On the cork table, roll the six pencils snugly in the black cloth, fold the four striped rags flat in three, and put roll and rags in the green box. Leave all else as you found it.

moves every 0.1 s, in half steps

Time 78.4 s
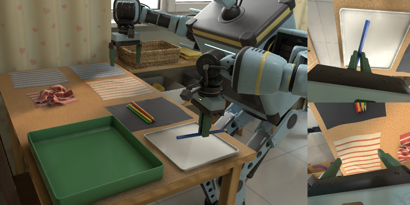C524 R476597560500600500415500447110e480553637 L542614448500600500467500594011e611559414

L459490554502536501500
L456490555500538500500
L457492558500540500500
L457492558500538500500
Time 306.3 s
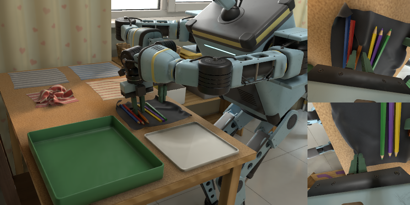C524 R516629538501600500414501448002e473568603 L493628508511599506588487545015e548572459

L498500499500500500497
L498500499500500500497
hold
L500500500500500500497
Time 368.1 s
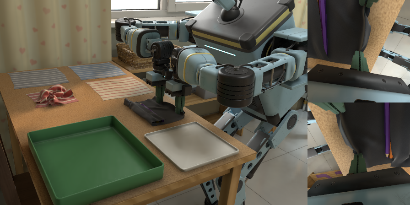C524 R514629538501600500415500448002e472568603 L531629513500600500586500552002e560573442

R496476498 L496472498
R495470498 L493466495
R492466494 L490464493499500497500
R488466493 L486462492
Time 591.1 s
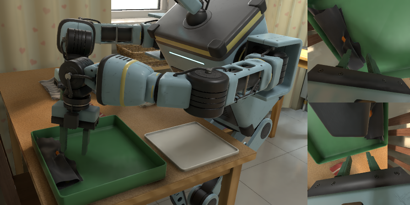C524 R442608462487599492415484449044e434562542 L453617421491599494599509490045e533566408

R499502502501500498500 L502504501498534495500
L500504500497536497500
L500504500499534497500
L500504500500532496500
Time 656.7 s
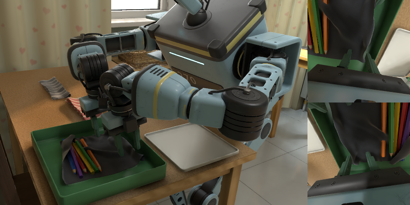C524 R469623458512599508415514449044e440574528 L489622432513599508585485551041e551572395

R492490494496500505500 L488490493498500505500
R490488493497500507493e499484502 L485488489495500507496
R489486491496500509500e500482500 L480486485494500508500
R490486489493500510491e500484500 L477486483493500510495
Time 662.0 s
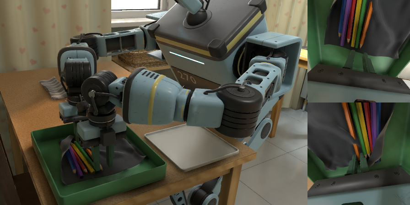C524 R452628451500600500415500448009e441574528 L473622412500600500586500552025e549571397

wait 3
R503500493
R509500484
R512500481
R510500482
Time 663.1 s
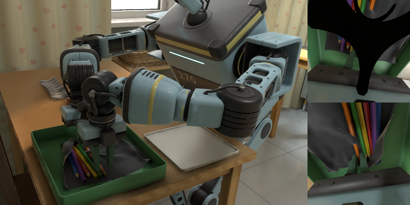C524 R455628445500600500415500448009e444574522 L474622412500600500586500552025e549571397

R504500491
R503500493
R502500495e502492496
hold
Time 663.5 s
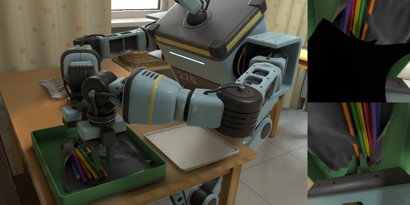C524 R456628444500600500415500448009e445573521 L473622412500600500586500552025e549571397

hold
hold
hold
L506502511
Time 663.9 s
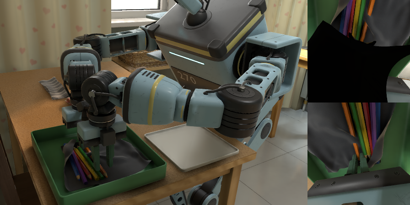C524 R456628444500600500415500448009e445573520 L473622412500600500586500552025e549571397

L514504523e506496496
L516506529
L516506524
L512506518
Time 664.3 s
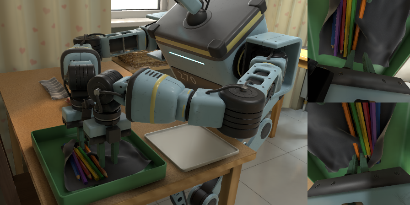C524 R456628444500600500415500448009e445573520 L476623417500600500586500552025e550571396

L509506515
L505508513
L503512508
L501512507
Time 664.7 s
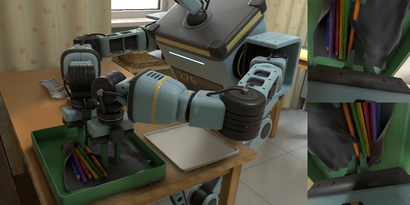C524 R456628444500600500415500448009e445573520 L478625420500600500586500552025e551572396

L502512505
L501510503
L502508501
hold
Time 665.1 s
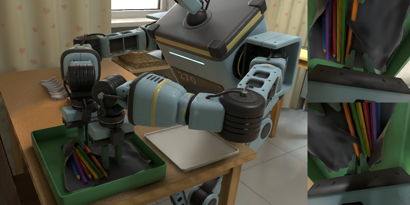C524 R456628444500600500415500448009e445573520 L478627421500600500586500551025e551573396

hold
hold
L500502500
L500506500
L500510500
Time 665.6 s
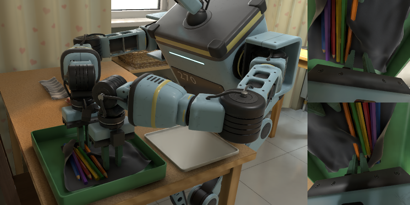C524 R456628444500600500415500448009e445573520 L478628421500600500586500552025e551574396

L499510502
L500510500
L500510500
hold
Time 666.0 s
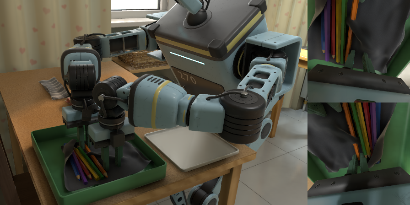C524 R456628444500600500415500448009e445573520 L478628421499600500586501552024e551574396

L500508500
hold
hold
hold
hold
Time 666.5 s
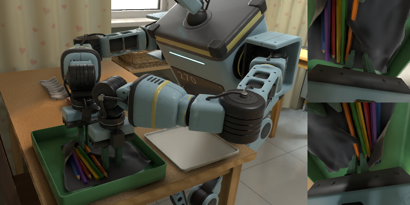C524 R456628444500600500415500448009e445573520 L478628421499600500586500552024e551574396

R498500504
R495500507
R494500508
R494500508502500501500
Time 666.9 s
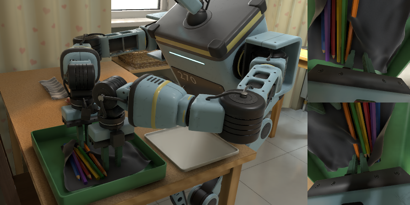C524 R455628445500600500415500448009e444573522 L478628421499600500586501552024e551574396

R493498510
R493498510502500501500
R493498510502500501500
R491496511504500502500
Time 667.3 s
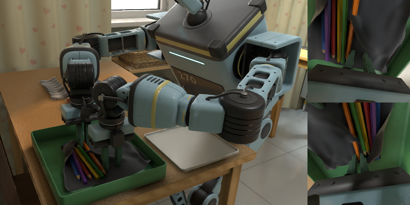C524 R454627447499600501415500448009e443573523 L478628421499600500586501551024e551574396

R490496513
R492494514504500502500
R492494514505500502500
R489492515505500502500
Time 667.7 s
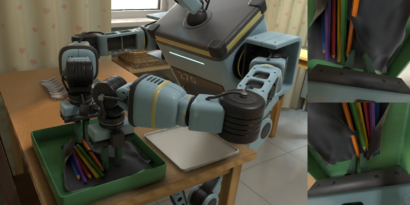C524 R453626449498600503415500448009e442572524 L478628421499600500586501551025e551574396

R489492515505500504500
R490492513505500504500
R493494510
R495496507504500502500
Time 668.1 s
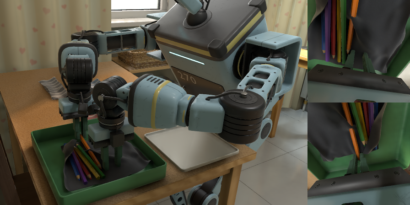C524 R450625453495600507415499448009e441570526 L478628421499600500586501551025e551574396

hold
R500498500
hold
hold
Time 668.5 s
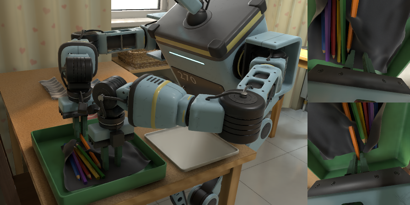C524 R450624453495600508415500448009e441570525 L478628421499600500586501551025e551574396

hold
hold
R497496503502500501500
R494492508505500502500
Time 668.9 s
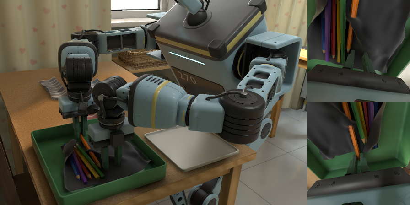C524 R450624453494599508415500448009e441570525 L478628421499600500586501551025e551574396

R493490512507500503500
R493490512507500503500
R493488510507500505500
R493488510507500505500
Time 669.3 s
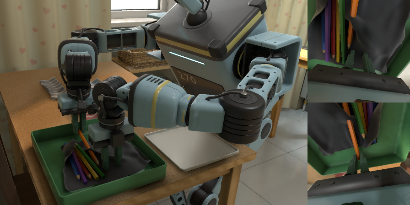C524 R449622456492599513414500448009e442568525 L478628421499600500586501551025e551574396

R493488510507500503500
R493488512509500504500
R493488510508500506500
R493488510508500506500
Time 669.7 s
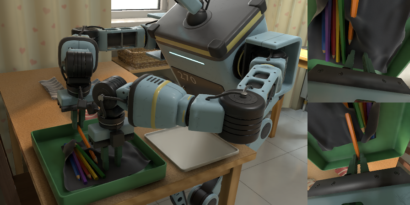C524 R447619458488597519414500448009e442566524 L478628421499600500586501551025e551574396

R493486510509500504500e504478495
R493486510509500504500e505472493
R493486510508500506500e504474495
R493490510507500505500e503478499
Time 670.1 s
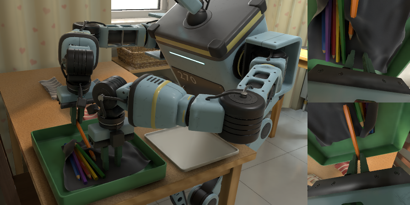C524 R446616460485596525414500448009e443561523 L478628421499600500586501551025e551574396

R494492508505500502500e503480499
R493494510505500502500e502480501
R493494510e500480504
R493494512504500502500e499482508
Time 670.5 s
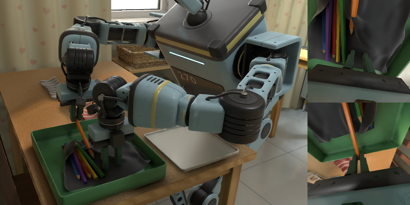C524 R445614463483594528414500448009e443557524 L478628421499600500586501551025e551574396

R491496511504500502500
R493498510504500502500
R493496510
R493496510502500501500e498488505
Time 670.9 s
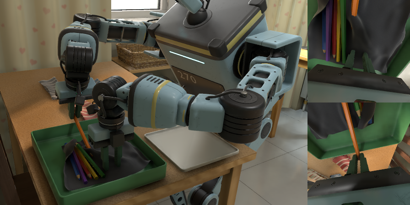C524 R443613465482594530414500448009e443555525 L478628421499600500586501551025e551574396

R493496512504500502500e500480504
R493496512e499480506
R490496513504500502500
R489496515
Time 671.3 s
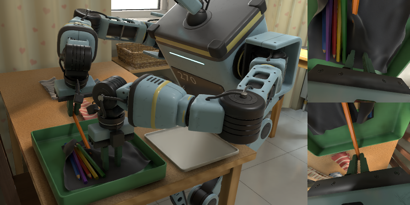C524 R441612468481593532414500448009e442552526 L478628421499600500586501551025e551574396

R489498515
R492498514501500503500
R494498508
R496498505502500501500
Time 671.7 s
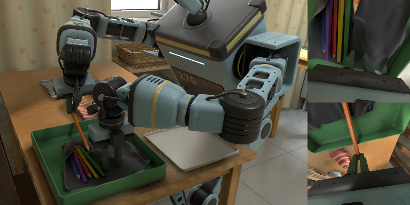C524 R440612471479592533414499448009e441551529 L478628421499600500586501551025e551574396

hold
hold
hold
R496498505498500499500
R493496510495500498500
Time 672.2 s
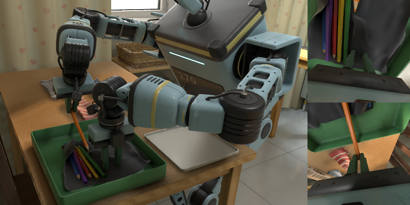C524 R439611471480592533414500448009e441551529 L478628421499600500586501551025e551574396

R493496512493500495500
R494498508492500494500
R496500505492500494500
R497500503492500494500
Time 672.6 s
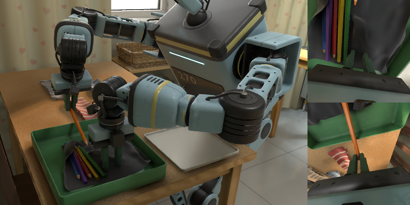C524 R438611474483595528414500448009e438551535 L478628421499600500586501551025e551574396

R500504500488500493500
R501506498486500492500
R502510495486500492500
R504512491484500491500e491506520
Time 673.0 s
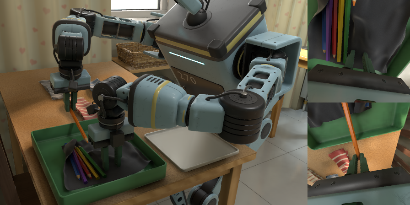C524 R438611473488597520414500448009e436553540 L478628421499600500586501551025e551574396

R504514491484500491500
R505512489486500492500
R509510484488500493500
R513506475488500493500
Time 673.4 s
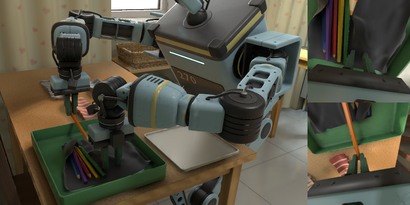C524 R440614471495600508414500448009e434555543 L478628421499600500586501551025e551574396

R517506470490500493500
R519506467492500494500
R517506470493500495500
R511502479495500498500
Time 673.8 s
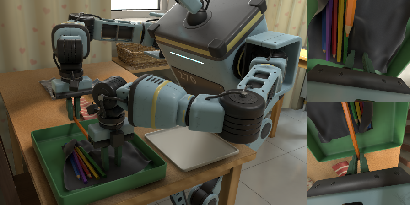C524 R444616464499600502414500448009e435557540 L478628421499600500586501551025e551574396

R507502490496500498500
hold
hold
R498500499
hold
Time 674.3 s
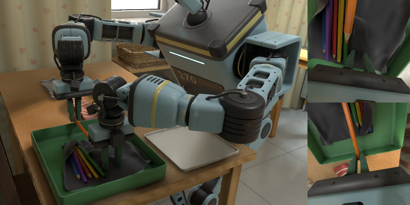C524 R444616463500600500414500448009e435558540 L478628421499600500586501551025e551574396

hold
L500500500
L502500501
L502498501
hold
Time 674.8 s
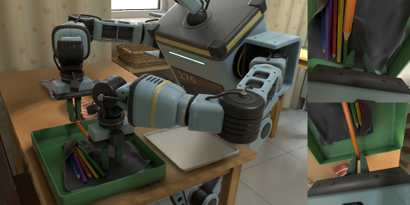C524 R444616463500600500414500448009e435558540 L478628421500600500586500552025e551574396

L499498497
L495500496
L491500496
L489502495
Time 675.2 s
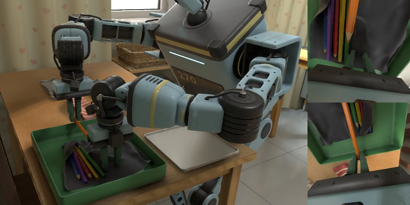C524 R444616463500600500414500448009e435558540 L477628420500600500586500552025e550574396

L492502494
L493500495
L493500497
L493500497
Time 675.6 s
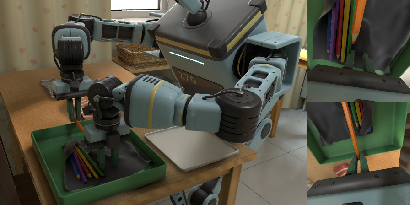C524 R444616463500600500415500448009e435558540 L475628419500600500586500552025e549574397

L493500497
L493500497
hold
L499500497
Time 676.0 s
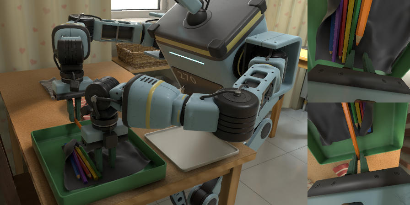C524 R444616463500600500414500448009e435558540 L474628419500600500586500552025e548574398

L499500497
hold
L502494501
L503486503
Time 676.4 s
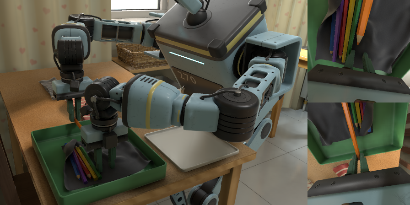C524 R444616463500600500414500448009e435558540 L474627418500600500586500551025e548574397

L504480502
L504480502
L499482493
L494484484
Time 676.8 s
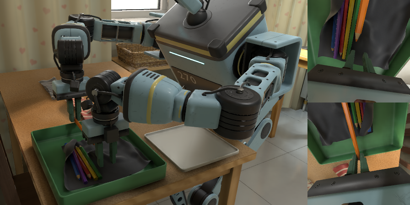C524 R444616463500600500414500448009e435558540 L475624419500600500586500552025e548572397

L488488473
L485490465
L484494462
L483496464
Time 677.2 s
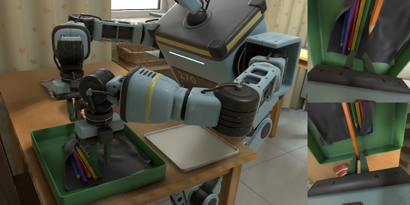C524 R444616463500600500414500448009e435558540 L472621411500600500586500552025e547571398

L482498470
L484500478500502500497
L483504479500504500500
L483506479500504500496
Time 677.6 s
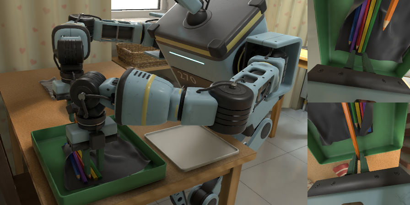C524 R444616463500600500414500448009e435558540 L468621405500600500586500550022e544570400

L482508481500504500500
L486508483499504502500
L490506487499504502500e494496504
L492502492e494492504
